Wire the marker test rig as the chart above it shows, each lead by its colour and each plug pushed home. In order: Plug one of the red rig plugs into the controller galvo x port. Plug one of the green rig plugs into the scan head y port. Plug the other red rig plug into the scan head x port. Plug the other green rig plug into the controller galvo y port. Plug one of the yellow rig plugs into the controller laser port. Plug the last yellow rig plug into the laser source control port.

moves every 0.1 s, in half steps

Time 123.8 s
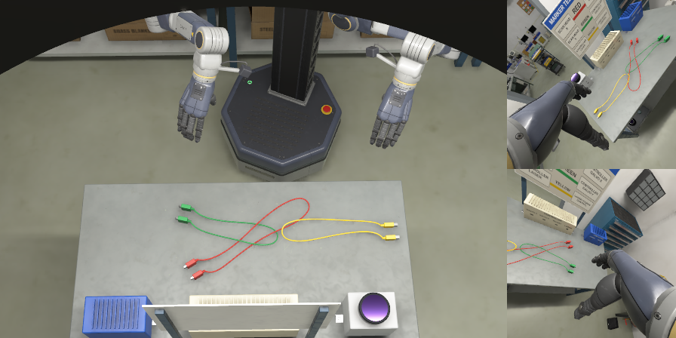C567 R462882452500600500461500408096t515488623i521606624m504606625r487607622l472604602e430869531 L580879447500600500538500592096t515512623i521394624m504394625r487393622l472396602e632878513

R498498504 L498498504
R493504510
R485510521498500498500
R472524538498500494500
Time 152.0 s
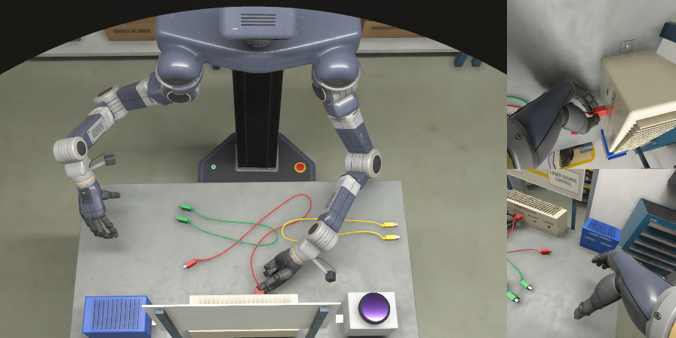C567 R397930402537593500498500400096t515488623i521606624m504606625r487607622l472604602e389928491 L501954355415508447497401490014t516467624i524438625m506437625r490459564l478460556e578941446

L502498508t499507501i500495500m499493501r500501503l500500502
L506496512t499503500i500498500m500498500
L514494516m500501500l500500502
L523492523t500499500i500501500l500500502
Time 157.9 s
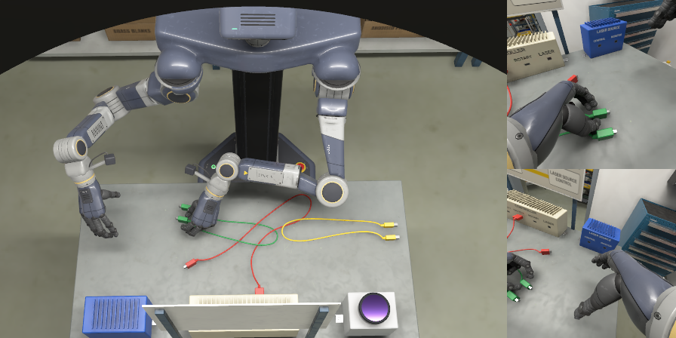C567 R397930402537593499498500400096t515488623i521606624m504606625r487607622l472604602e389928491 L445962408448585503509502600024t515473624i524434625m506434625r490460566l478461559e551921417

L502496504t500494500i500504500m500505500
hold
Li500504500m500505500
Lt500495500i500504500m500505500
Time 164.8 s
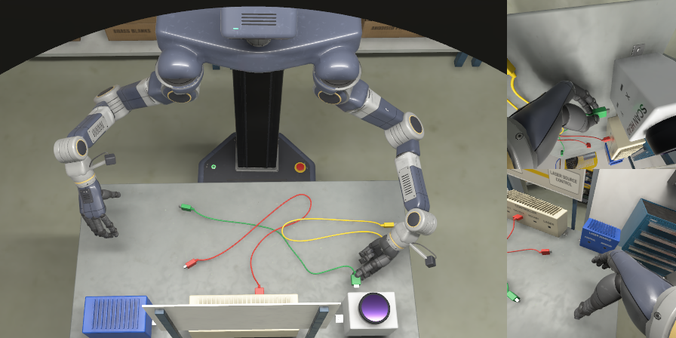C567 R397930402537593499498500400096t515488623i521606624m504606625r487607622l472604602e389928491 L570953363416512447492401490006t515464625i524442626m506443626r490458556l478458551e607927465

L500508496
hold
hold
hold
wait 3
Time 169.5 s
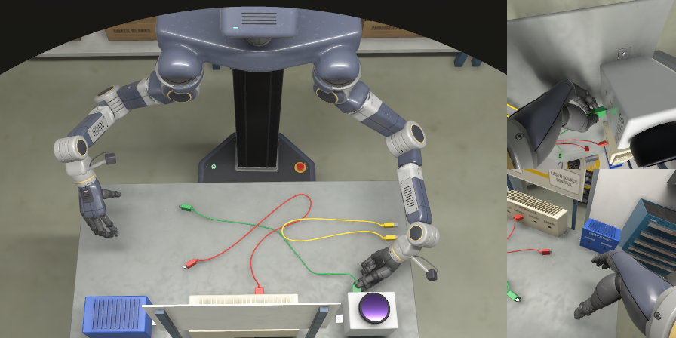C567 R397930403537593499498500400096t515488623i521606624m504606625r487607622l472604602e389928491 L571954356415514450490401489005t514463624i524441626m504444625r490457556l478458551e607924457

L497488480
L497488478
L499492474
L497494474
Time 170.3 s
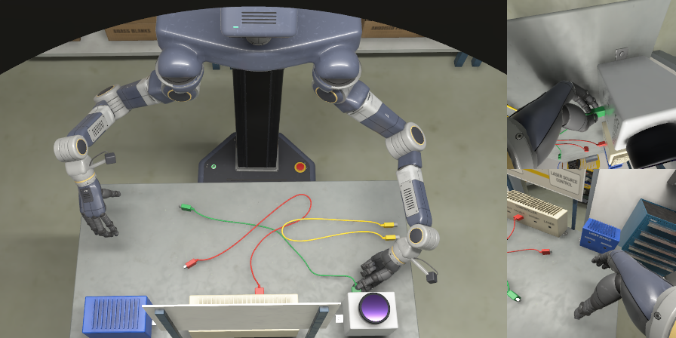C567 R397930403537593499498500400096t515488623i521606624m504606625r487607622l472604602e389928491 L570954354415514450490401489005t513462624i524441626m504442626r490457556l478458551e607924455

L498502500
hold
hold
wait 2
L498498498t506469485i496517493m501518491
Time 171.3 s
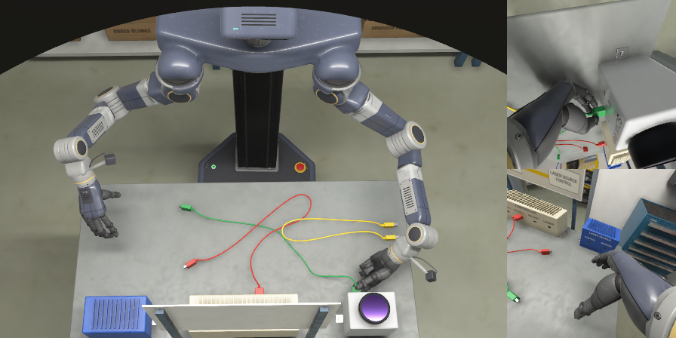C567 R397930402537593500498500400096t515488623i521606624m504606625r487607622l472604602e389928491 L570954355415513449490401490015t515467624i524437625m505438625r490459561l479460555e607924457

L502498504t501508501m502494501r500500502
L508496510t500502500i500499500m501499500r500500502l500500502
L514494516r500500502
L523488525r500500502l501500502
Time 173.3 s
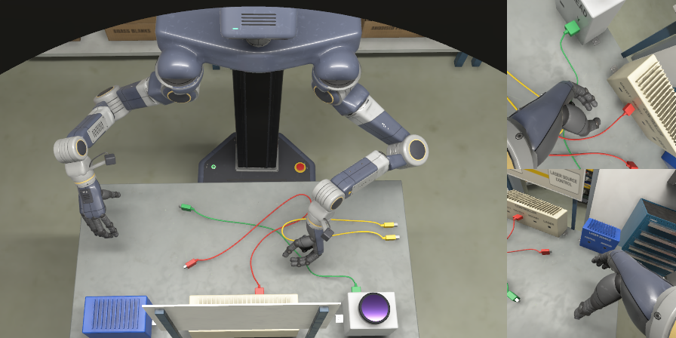C567 R397930402537593499498500400096t515488623i521606624m504606625r487607622l472604602e389928491 L519944374422555469437431536021t515471624i524435625m507435625r490459566l478461560e605917444

L408502513483516471500e439476410
L406502511483516471500e427476410
L406502511483516471500e415474415
L406504513483518471500e406472423
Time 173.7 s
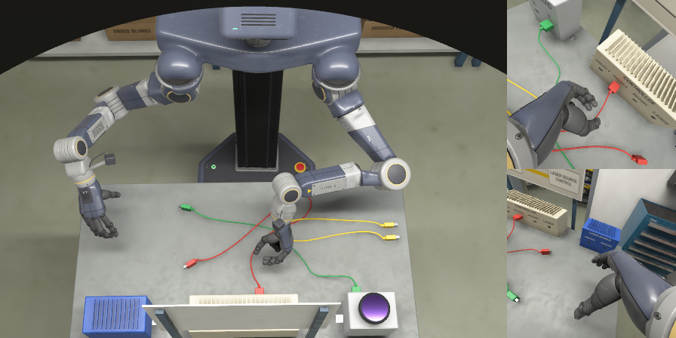C567 R397930402537593500498500400096t515488623i521606624m504606625r487607622l472604602e389928491 L498946376433568470429452552021t515471624i524435625m507435625r490459566l478461560e590911424

L406504513485518470500e396474433
L408502513483516471500e388472443
L408502513483516471500e384470454
L406504513483518471500e381472468
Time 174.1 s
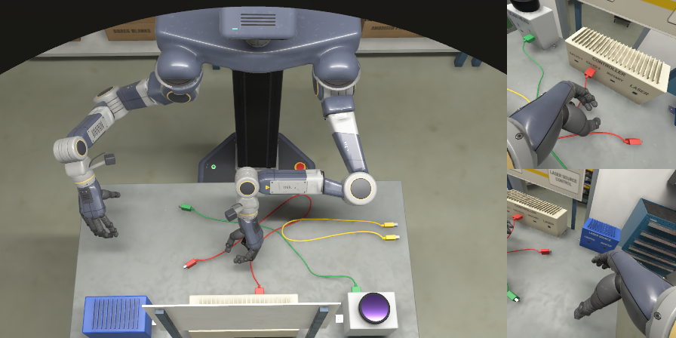C567 R397931402537593499498500400096t515488623i521606624m504606625r487607622l472604602e389928491 L478947378446578469428476566021t515471624i524435625m507435625r490459566l478461560e566905411

L406502513483518473500e379476482
L412502513485516472500e386474492
L420504512485514474500e396478501
L438502510487512482500
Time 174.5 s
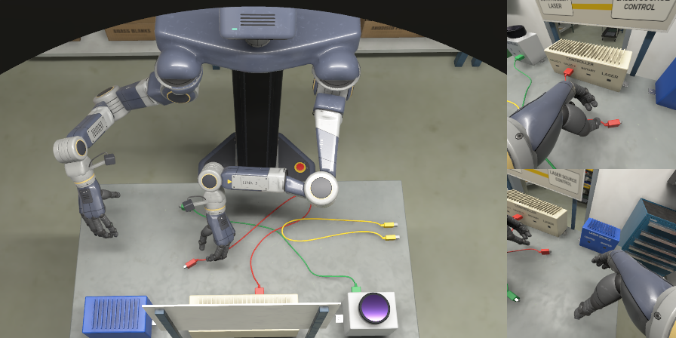C567 R396930402537593499498500400096t515488623i521606624m504606625r487607622l472604602e389928491 L459948380458584466434498575021t515471624i524435625m507435625r490459566l478461560e541899408

L462500507492508488500
L484498504
hold
hold
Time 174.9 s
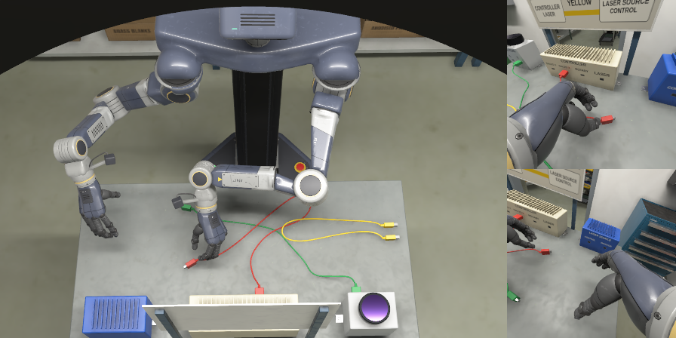C567 R397930402537593499498500400096t515488623i521606624m504606625r487607622l472604602e389928491 L456948380461585465436502577021t515471624i524435625m507435625r490459566l478461560e534899409

L502500502500500500500
hold
hold
hold
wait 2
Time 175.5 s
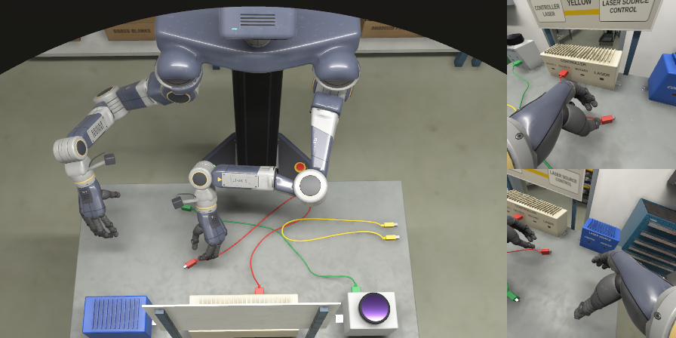C567 R397930402537593499498500400096t515488623i521606624m504606625r487607622l472604602e389928491 L456948380461585465436502577021t515471624i524435625m507435625r490459566l478461560e534899409

hold
L504498502
hold
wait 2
L498510498t500501500i500499500m500499500
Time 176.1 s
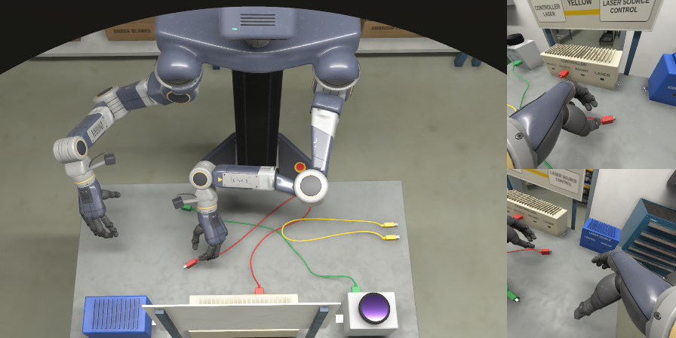C567 R397930402537593499498500400096t515488623i521606624m504606625r487607622l472604602e389928491 L456948380461585465436502577021t515471624i524435625m507435625r490459566l478461560e534899409

L494522496
L490532492
L488540490e484512508
L488540492
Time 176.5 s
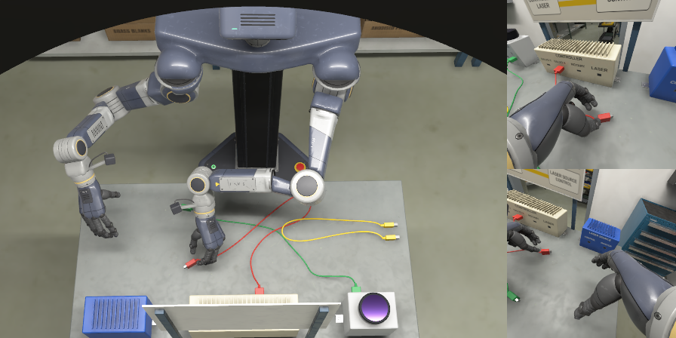C567 R397930402537593499498500400096t515488623i521606624m504606625r487607622l472604602e389928491 L454955378461585465436502577023t515472624i524434625m507434625r490459566l478461560e532902411

L492534494
L496526498
L498516500
hold
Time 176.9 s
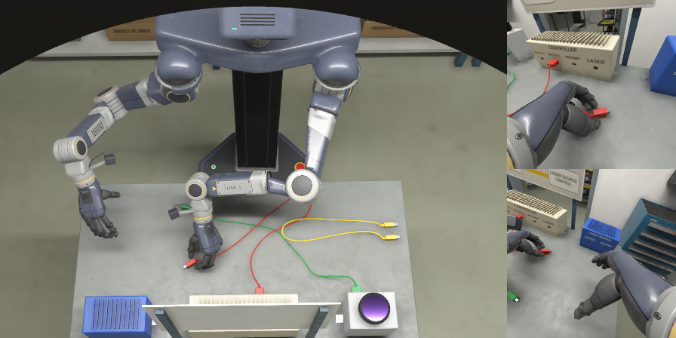C567 R397930402537593499498500400096t515488623i521606624m504606625r487607622l472604602e389928491 L452962377461585465436502577023t515472624i524434625m507434625r490459566l478461560e530904412

L502500502
hold
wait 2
L500498502t500495500i500504500m500505500
L498498502
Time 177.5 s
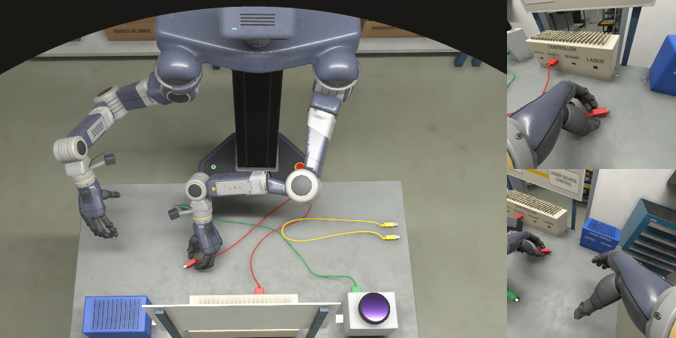C567 R397930402537593499498500400096t515488623i521606624m504606625r487607622l472604602e389928491 L452962377461585465436502577018t515470624i524436625m507437625r490459566l478461560e530904412

Lt500495500i500504500m500505500
Lt500496500i500504500m500505500
Lt500496500i500504500m500505500
Lt500496500i500505500m500505500
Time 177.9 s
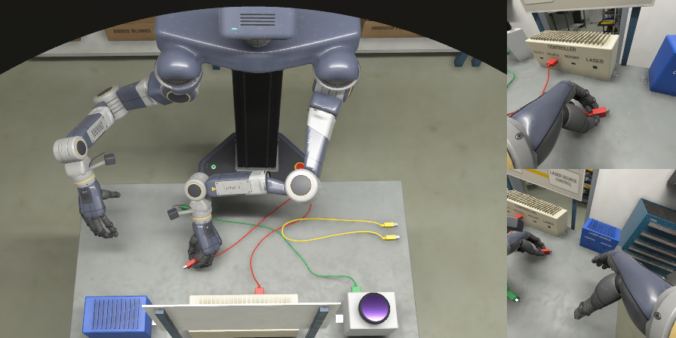C567 R397930402537593499498500400096t515488623i521606624m504606625r487607622l472604602e389928491 L451962377461585465436502577010t515466625i524441625m507442626r490459566l478461560e529904413

Lt500501500i500505500m500500499
Lt500495499i499501500m499503499
L502498502502502500500t501488496i499503498m499505497r500500498l500499498
Lt502482494i498507497m499509497r500500497l501500497
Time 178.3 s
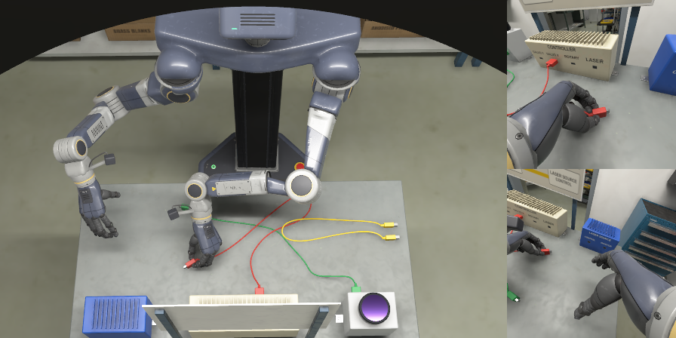C567 R397930402537593499498500400096t515488623i521606624m504606625r487607622l472604602e389928491 L451962377461585466436502577007t515465624i524442625m506443625r490459565l478461558e530904412

L502488502t501486496i499506498m500507498r500500497l501499497
L504476504m500507497r500500497l501499497
L506456506r500500497e504474490
L510440506i499507498r500500497l500500498
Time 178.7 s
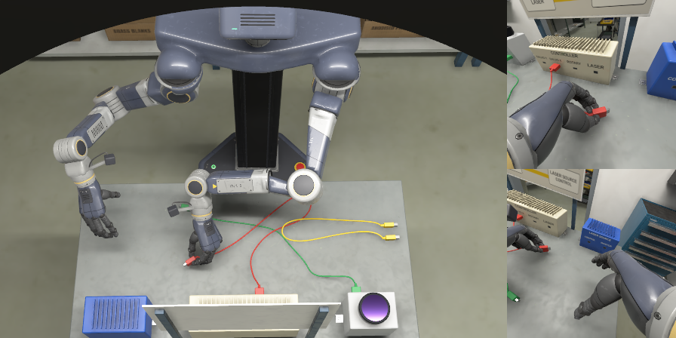C567 R397930402537593499498500400096t515488623i521606624m504606625r487607622l472604602e389928491 L452955378461585466437502577007t515465625i524442626m506443625r490459561l479460555e530902411

L510442506
L508458506r500499497l500500498
L504476504l500499498
L502492502l500499498
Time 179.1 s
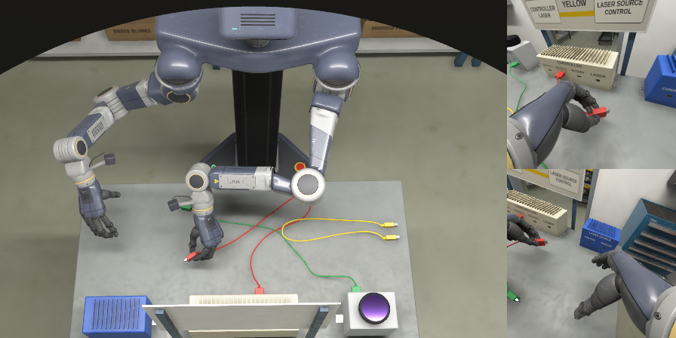C567 R397930402537593499498500400096t515488623i521606624m504606625r487607622l472604602e389928491 L453947378461585466436502577007t515465625i524442626m506443625r490459558l479459552e532898410

Lr499499498
Ll500499499
hold
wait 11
L516498501502496504500
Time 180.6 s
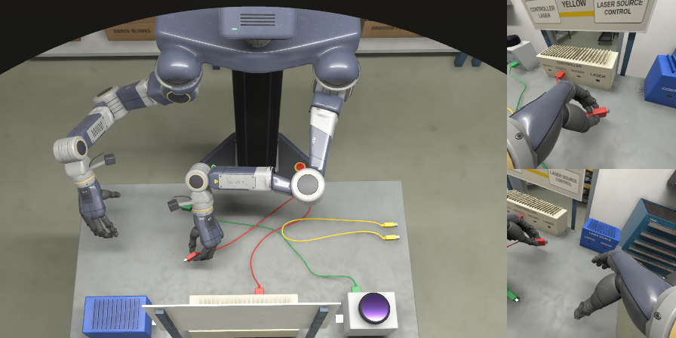C567 R397930402537593499498500400096t515488623i521606624m504606625r487607622l472604602e389928491 L453947378461585466436502577007t515465625i524442626m506444625r490458556l478458551e532898410

L534498499504494510500
L558500496509492518500e566510490
L578500494513488524500e592514491
L590500491515486526500e608522499
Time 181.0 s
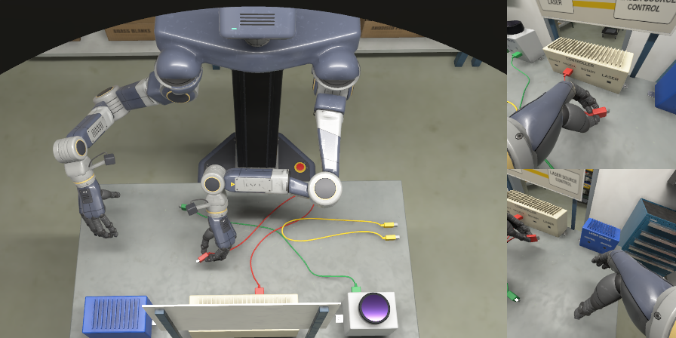C567 R396930402537593499498500400096t515488623i521606624m504606625r487607622l472604602e389928491 L462947378455583468433492574007t515465625i524442626m506444625r490458556l478458551e546900408

L594500493515484528500e614528510
L598500493515484528500e617528522
L596500493515484530500e617528534
L596500493515486530500e614530548
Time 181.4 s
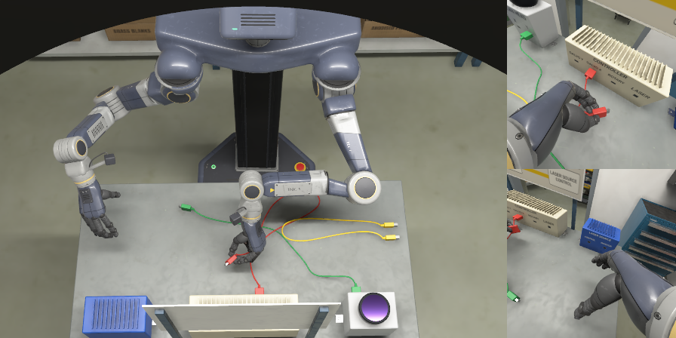C567 R397930402537593499498500400096t515488623i521606624m504606625r487607622l472604602e389928491 L482947376441575470429469563007t515465625i524442626m506444625r490458556l478458551e572906413

L596500493517486527500e608530559
L598502493517484527500e600530569
L598502493517484527500e593528579
L596502493515484528500e583526585
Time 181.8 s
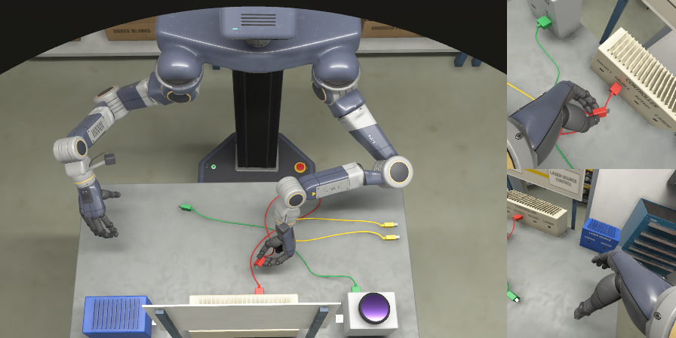C567 R397930402537593499498500400096t515488623i521606624m504606625r487607622l472604602e389928491 L505947374428563471432444548007t515465625i524442626m506444625r490458556l478458551e594913429

L596502493515484530500e569524588
L596502493517486529500e559522588
L596500493517486527500e549518587
L596502493515484528500e537514581
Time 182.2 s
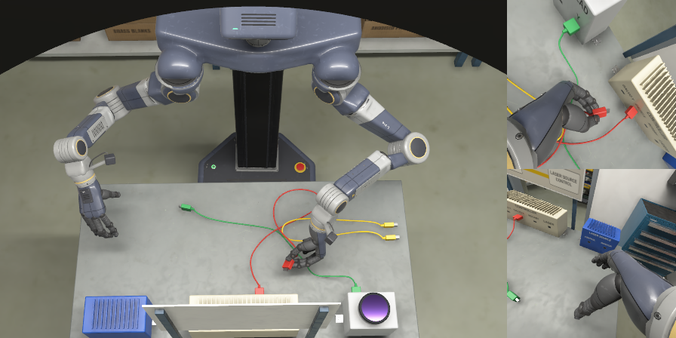C567 R397930402537593499498500400096t515488623i521606624m504606625r487607622l472604602e389928491 L525947373419549469442425533007t515465625i524442626m506444625r490458556l478458551e608918448

L594502493515484528500e526514575
L594502495517484527500e518514565
L594502495517484529500e512512556
L594502493515486530500e505512546
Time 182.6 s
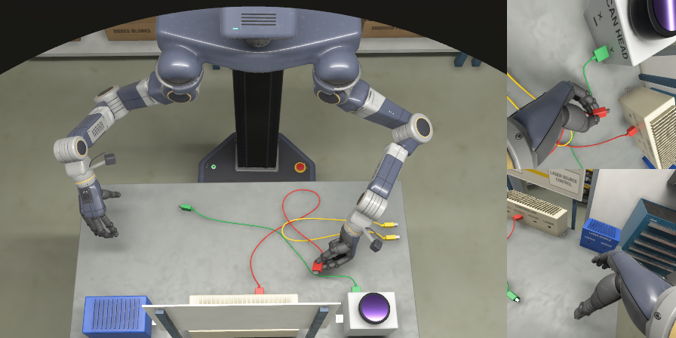C567 R397930402537593499498500400096t515488623i521606624m504606625r487607622l472604602e389928491 L546947371414535463457411516007t515465625i524442626m506444625r490458556l478458551e612921463

L594502493515486528500e503510534
L592502495515484528500e503504524
L592502495517484527500
L592502495517486527500
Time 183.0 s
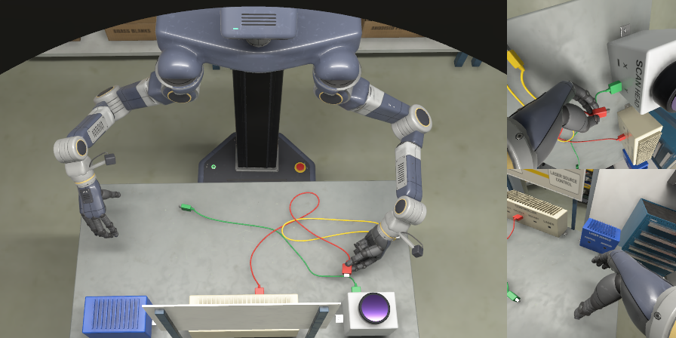C567 R397930402537593499498500400096t515488623i521606624m504606625r487607622l472604602e389928491 L564947369413522457474404504007t515465625i524442626m506444625r490458556l478458551e612922470

L588502493515486528500
L574508490511488524500r500499500
L556516484509490518500
L533526479506494510500e499494474
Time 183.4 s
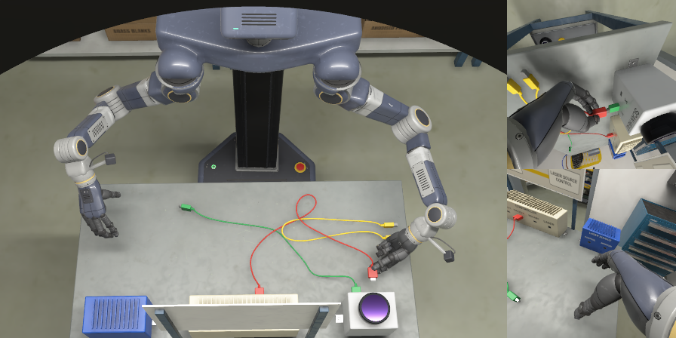C567 R397930402537593499498500400096t515488623i521606624m504606625r487607622l472604602e389928491 L583949367414509449495401491007t515465625i524442626m506444625r490457556l478458551e612922468

L515530476504496504500e497494472
L503524480
L500516488
L500508496
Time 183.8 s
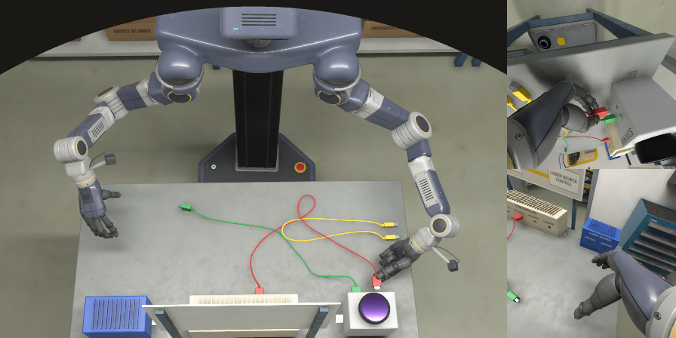C567 R397930402537593500498500400096t515488623i521606624m504606625r487607622l472604602e389928491 L585954362415508448497401489007t515465625i524442626m506444625r490457556l478458551e611922463

hold
hold
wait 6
L498498502
hold
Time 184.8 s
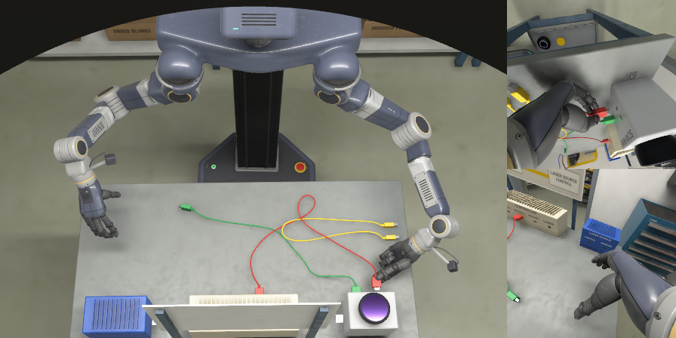C567 R397930402537593499498500400096t515488623i521606624m504606625r487607622l472604602e389928491 L585955362415508448497401489007t515465625i524442626m506444625r490457556l478458551e611922463

hold
hold
L500498496
L500500490
L500500486
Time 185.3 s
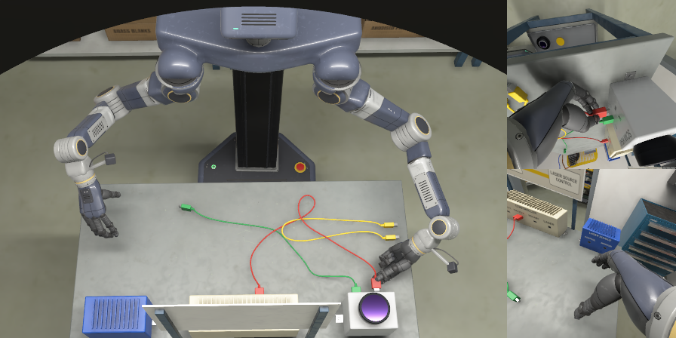C567 R397930402537593499498500400096t515488623i521606624m504606625r487607622l472604602e389928491 L585955361415508448497401489007t515465625i524442626m506444625r490457556l478458551e611922461

L499500484498500500500
L500498486
L502498490
L500498494
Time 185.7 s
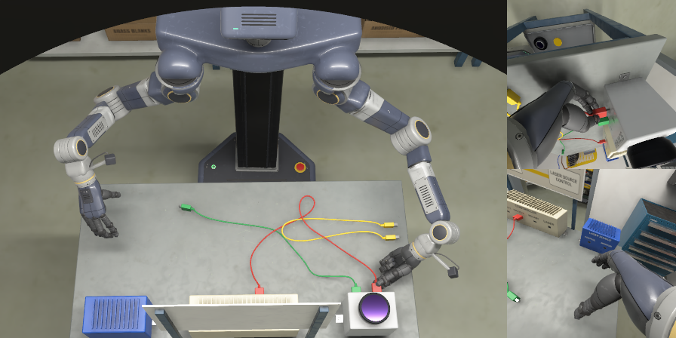C567 R397930402537593499498500400096t515488623i521606624m504606625r487607622l472604602e389928491 L585955357415508448497401490007t515465625i524442626m506444625r490457556l478458551e610921458

L500498496
Lt501485495m499507497
L500498498500500500500t501483494i498508497m499508497
Lt502482494m500509497
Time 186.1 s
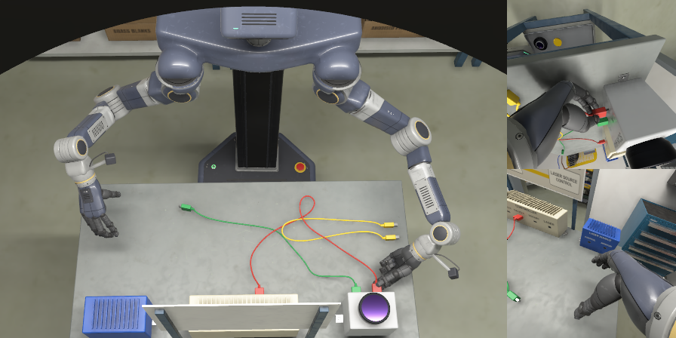C567 R397930403537593499498500400096t515488623i521606624m504606625r487607622l472604602e389928491 L585955357415508448497401490007t515465625i524442626m506444625r490457556l478458551e610921457

Lt502481493i498509497m500509496
hold
hold
Lt503472488i497513494m499514493
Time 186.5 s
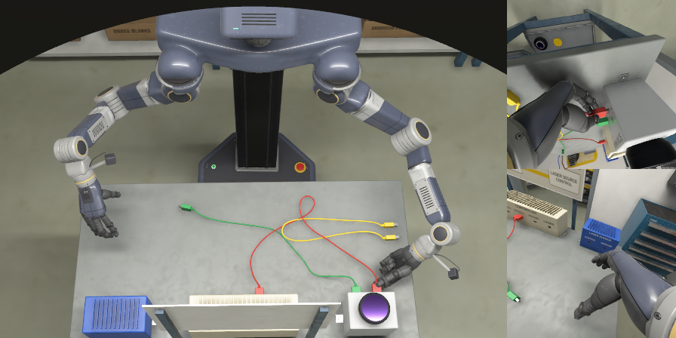C567 R397930402537593499498500400096t515488623i521606624m504606625r487607622l472604602e389928491 L585955357415508449497401490006t515465625i524442626m506444625r490457556l478458551e610921457

L500496498t505464482i497518492m499518490
L500494494i497518492
L500490490
L500488486
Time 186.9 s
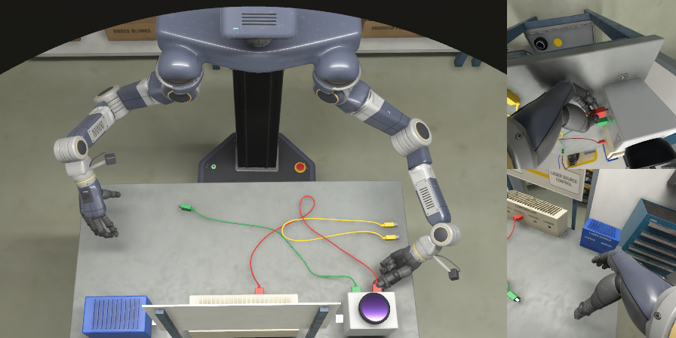C567 R397930403537593499498500400096t515488623i521606624m504606625r487607622l472604602e389928491 L585955356415508449497401489005t515464624i524443625m504444625r490457556l478458551e610920456

L499488482
L499488480
L499488478
L497490474
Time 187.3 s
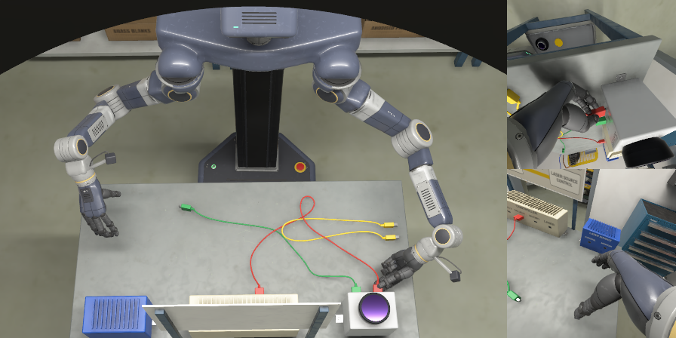C567 R397930403537593499498500400096t515488623i521606624m504606625r487607622l472604602e389928490 L586954355414509450496401488005t515464624i524442626m504444625r490457556l478458551e610919454

L497492470
hold
L495492476
L496496488
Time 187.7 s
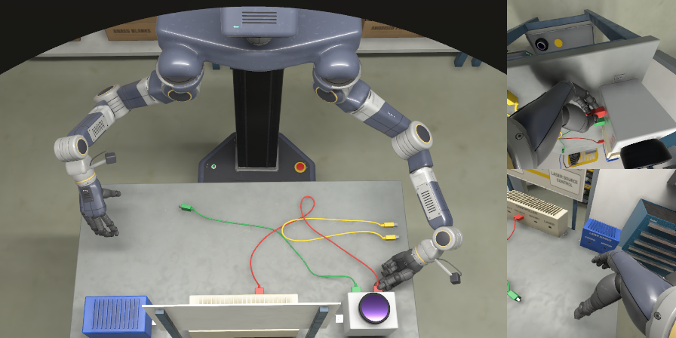C567 R397930403537593499498500400096t515488623i521606624m504606625r487607622l472604602e389928491 L586954354414509450496401488005t513463624i524442626m503443625r490457556l478458551e609918453

L496500500
L496500500
hold
hold
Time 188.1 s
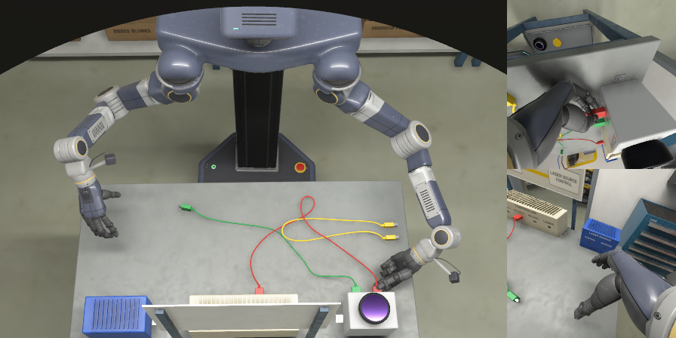C567 R397930402537593499498500400096t515488623i521606624m504606625r487607622l472604602e389928491 L585955354415508449497401489005t513463624i524442625m504443626r490457556l478458551e609920455

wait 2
L498498500t506466483
Lt504475489i497512495m501513493r500501502l501501501
L498496502t502493497i499502498m502502497r500503504l501501502
Lt501506500i500494500m502493500r500502508l501502507
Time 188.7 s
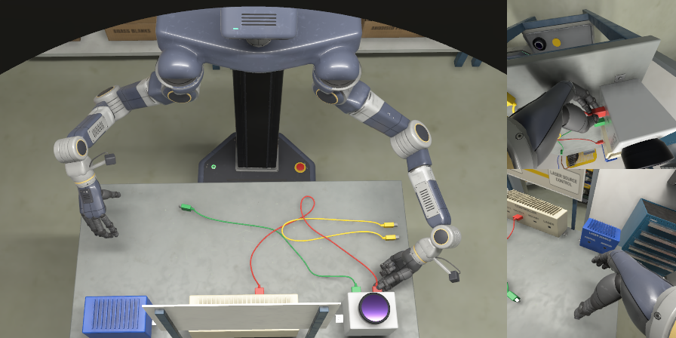C567 R397930402537593499498500400096t515488623i521606624m504606625r487607622l472604602e389928491 L585955355415508448497401490007t514464624i524440625m505442625r490460559l479459553e609920455

L498498504t501508500i500494500m502492500r500501507
L500498504t501509501i499494501m501493501
L506498508t500504501i499498500r500500502l500500502e506492504
L514496516m500499500
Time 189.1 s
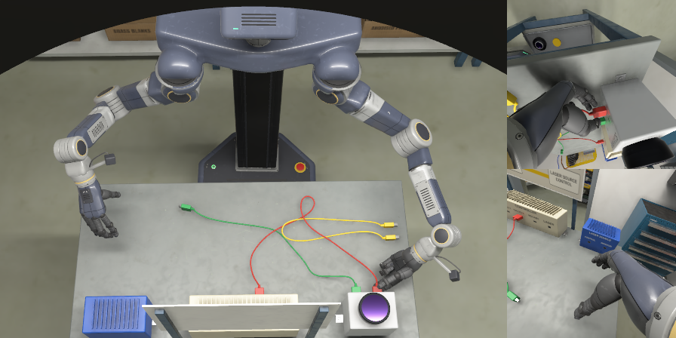C567 R397930402537593499498500400096t515488623i521606624m504606625r487607622l472604602e389928491 L586954356415508448497401490022t515472625i523435626m506434626r490460566l479460559e610920456

L525490527t500499500m500501500
L529480537
L523462545
L510448552498504498500
